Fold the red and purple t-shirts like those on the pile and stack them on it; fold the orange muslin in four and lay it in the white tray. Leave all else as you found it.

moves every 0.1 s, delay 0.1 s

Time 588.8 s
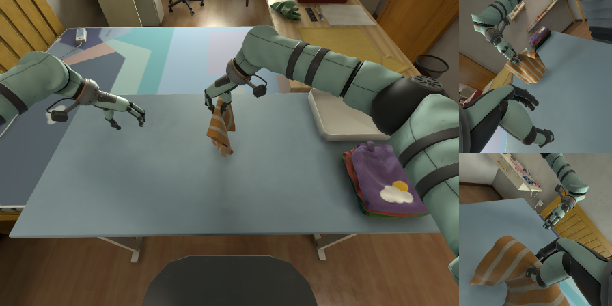C556 R492605353501600500400501499000t513534603i518545605m502545604e569557307 L427612346500600500403500474050t512492604i518429605m504430606e380560275 E500550

hold
hold
hold
hold
hold
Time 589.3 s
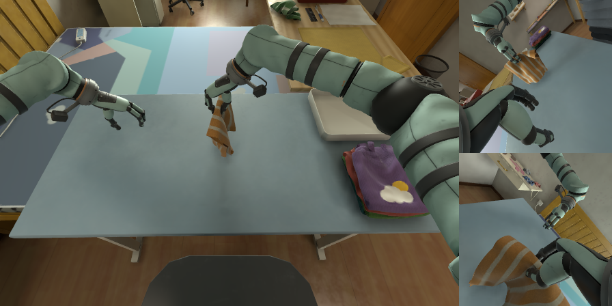C556 R492605353501600500400501499000t513534603i518545605m502545604e569557307 L427612346500600500403500474050t512492604i518429605m504430606e380560275 E500550

hold
hold
hold
hold
hold
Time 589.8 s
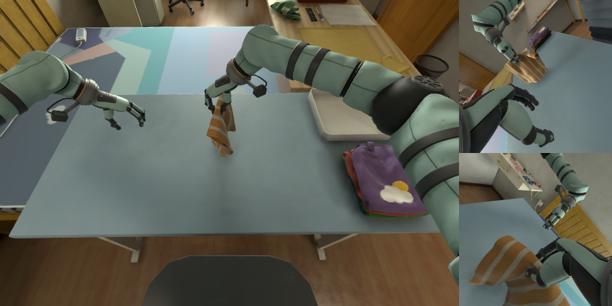C556 R492605353501600500400501499000t513534603i518545605m502545604e569557307 L427612346500600500403500474050t512492604i518429605m504430606e380560275 E500550

hold
hold
hold
hold
hold
hold
